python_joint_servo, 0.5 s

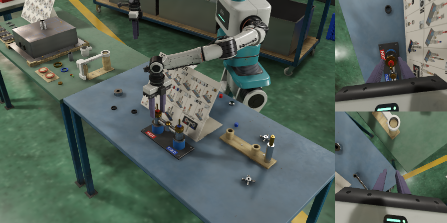R joints 99 35 -96 65 -83 92 -133, 582 -274 199, 0 0 -100, -30 -95 0, 32. L joints 104 44 -122 61 -70 75 134, 570 406 123, 0 0 -100, -85 -53 0, 51. Torso joints 381. Base. Camera 782 1753 1168, -15 -78 -61, -98 19 0
right.servo_j([1.719, 0.617, -1.668, 1.137, -1.457, 1.611, -2.320])
right.gripper.move(0.032)
left.servo_j([1.812, 0.774, -2.137, 1.072, -1.224, 1.312, 2.337])
left.gripper.move(0.051)
torso.move(0.381)
base.move(0.000, 0.000, 0.000)

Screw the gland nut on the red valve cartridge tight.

left.servo_j([1.814, 0.772, -2.143, 1.071, -1.220, 1.311, 2.458])
left.gripper.move(0.029)
